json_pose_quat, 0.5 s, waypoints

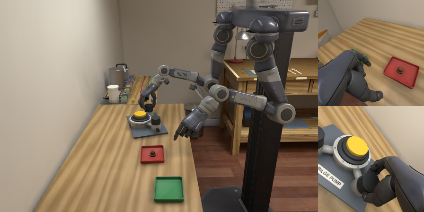R 521 -228 79, 0 1 -100, 96 26 0, 43, tips 14 17 124, 24 75 126, 6 74 125, -9 41 58, -21 40 52. L 421 251 143, 33 -33 -88, -70 -71 0, 47, tips 16 -4 124, 16 -89 126, 6 -43 74, -10 -40 65, -21 -39 59. Base. Camera 629 1219 692, -11 -92 -39, -99 13 -3
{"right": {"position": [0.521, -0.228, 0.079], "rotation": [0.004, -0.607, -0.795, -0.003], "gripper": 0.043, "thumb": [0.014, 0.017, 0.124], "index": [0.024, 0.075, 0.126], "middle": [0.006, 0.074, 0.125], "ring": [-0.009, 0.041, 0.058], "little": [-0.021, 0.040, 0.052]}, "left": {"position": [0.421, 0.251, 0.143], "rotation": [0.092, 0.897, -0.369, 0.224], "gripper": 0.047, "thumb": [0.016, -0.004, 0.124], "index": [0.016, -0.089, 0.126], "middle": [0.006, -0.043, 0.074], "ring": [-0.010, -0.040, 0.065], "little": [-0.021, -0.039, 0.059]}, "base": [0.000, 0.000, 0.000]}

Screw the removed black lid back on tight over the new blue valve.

{"right": {"position": [0.520, -0.226, 0.078], "rotation": [0.002, -0.922, -0.386, 0.002], "gripper": 0.028, "thumb": [0.019, 0.040, 0.119], "index": [0.023, 0.062, 0.123], "middle": [0.006, 0.064, 0.122], "ring": [-0.010, 0.042, 0.057], "little": [-0.021, 0.041, 0.051]}, "left": {"position": [0.420, 0.252, 0.143], "rotation": [0.093, 0.897, -0.369, 0.225], "thumb": [0.015, -0.004, 0.125], "middle": [0.006, -0.044, 0.074], "ring": [-0.010, -0.040, 0.066], "little": [-0.021, -0.039, 0.058]}}
